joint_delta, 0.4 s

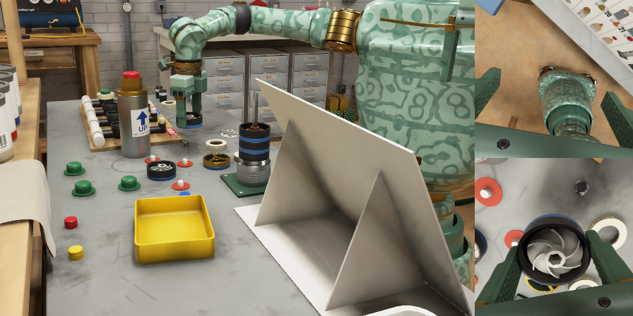R joints 124 77 -116 99 -118 101 -119, 472 -466 97, 0 0 -100, -95 -31 0, 67. L joints 133 39 -97 88 160 -129 96, 526 220 305, 0 0 -100, 0 -100 0, 110. Torso joints 233. Base. Camera 1263 372 430, -71 -61 -36, -65 76 1

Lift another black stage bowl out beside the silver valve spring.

R412490463468535345555490 L497500500500498501499500 T501 B500500500
